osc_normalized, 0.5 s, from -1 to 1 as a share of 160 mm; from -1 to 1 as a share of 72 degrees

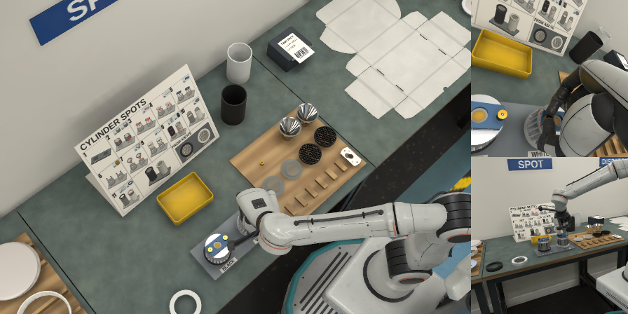R 488 217 87, 1 1 -100, 83 -55 0, 0, tips 24 52 154, 26 80 156, 9 64 89, -14 61 79, -31 60 72. Base. Camera 214 678 1566, 26 -36 -89, -76 -65 4

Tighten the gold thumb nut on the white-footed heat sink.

[-0.011, 0.013, -0.001, 0.000, 0.001, -0.641, 1.00, 0.000, 0.000, 0.000, 0.000, 0.000, 0.000, 0.000, 0.000, 0.000, 0.000, 0.000, 0.000, 0.000, 0.000, 0.000, 0.000, 0.000, 0.000]
